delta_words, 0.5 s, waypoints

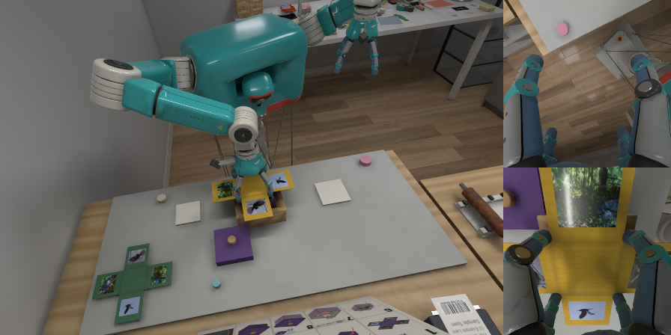R -53 605 519, 1 100 1, 59 -1 81, 109, tips 0 -61 123, 61 0 123, 0 61 123, -61 0 123. L 279 403 804, 0 100 0, -87 0 -50, 126, tips 0 73 123, 73 0 123, 0 -73 123, -73 0 123. Base. Camera 729, -6 72 69, 100 9 0

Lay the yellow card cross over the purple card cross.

R right 11 down 14 away 1 close 15t500503500i496499501m500495501r505499501 L right 0 B500500500
